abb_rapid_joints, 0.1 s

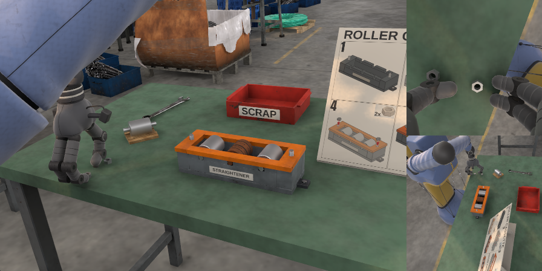R joints 122 11 -106 136 -61 15 8, 436 67 860, 0 0 -100, -89 -45 0, 50, tips 0 -37 161, 15 35 162, -15 35 162. Torso joints 515. Base. Camera 63 -713 1306, 63 65 -42, 69 -72 -8
MoveAbsJ [121.6,10.7,-105.6,135.9,-61.3,15.0,8.2], vmax, fine, tool0;
g_MoveTo 49.9;
Set_thumb [0.0,-37.2,160.9];
Set_index [15.2,35.3,161.6];
Set_middle [-15.2,35.1,161.5];
Set_torso [515.0];
Set_base [0.0,0.0,0.0];

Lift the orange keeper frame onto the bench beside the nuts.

MoveAbsJ [123.5,12.0,-104.2,135.8,-61.7,18.0,7.9], vmax, fine, tool0;
g_MoveTo 50.3;
Set_thumb [0.0,-37.0,160.2];
Set_index [15.2,36.0,161.2];
Set_middle [-15.2,36.1,161.6];
